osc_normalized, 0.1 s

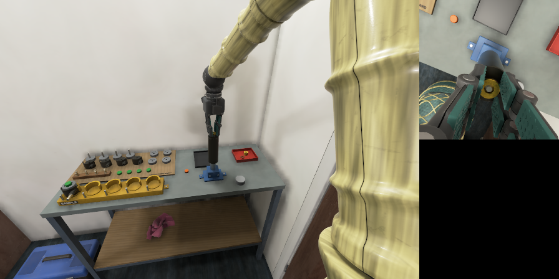R 731 -330 273, 0 0 -100, -15 -99 0, 20. Head -25 31. Camera 132 -38 618, 78 -36 -51, -42 -91 0

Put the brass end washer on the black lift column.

[0.000, 0.000, -0.002, 0.000, 0.000, 0.000, 0.82, 0.000, 0.000]
